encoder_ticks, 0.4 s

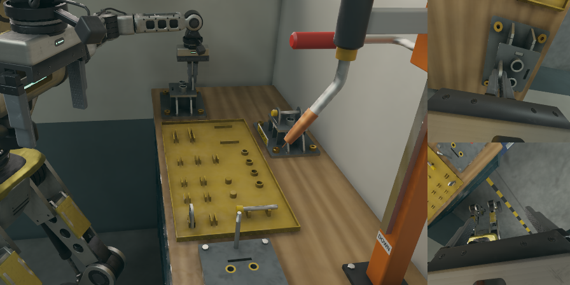R joints -11 139 39 97 141 -99 35, 349 -257 395, 0 0 -100, 0 -100 0, 110. L joints 103 105 -99 80 86 -93 -91, 246 655 105, 1 0 -100, -91 -41 -1, 6. Torso joints 343. Base. Camera 683 -681 653, -22 84 -50, 96 27 4
1922,3633,2495,3157,3657,921,2442,110,3219,3246,923,2960,3028,994,1011,6,343,0,0,2048

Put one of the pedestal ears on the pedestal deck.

1922,3633,2495,3156,3657,921,2442,110,3215,3243,916,2955,3031,1003,1011,0,343,0,0,2048
